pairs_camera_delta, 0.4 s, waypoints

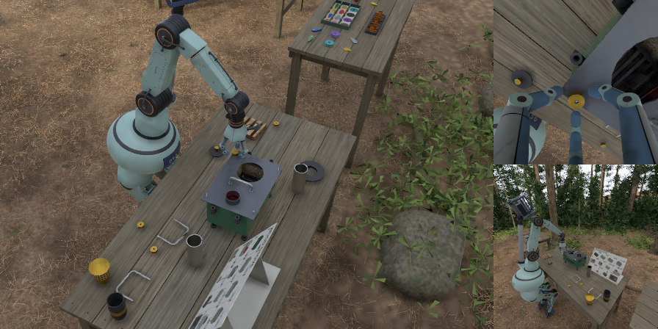R -48 -55 1986, -4 70 72, -26 68 -68, 46, tips 0 -31 146, 27 15 146, -27 16 147. Base. Camera 1575, 5 -70 -71

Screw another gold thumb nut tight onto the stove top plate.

position x=+4 y=-18 z=-10 rotation rx=+0.1 ry=-2.3 rz=-2.3 grip=-1 thumb thumb_x=+0 thumb_y=+0 thumb_z=+0 index index_x=+0 index_y=+0 index_z=+0 middle middle_x=+0 middle_y=+0 middle_z=-1 | base forward=+0 left=+0 turn_left=+0.0
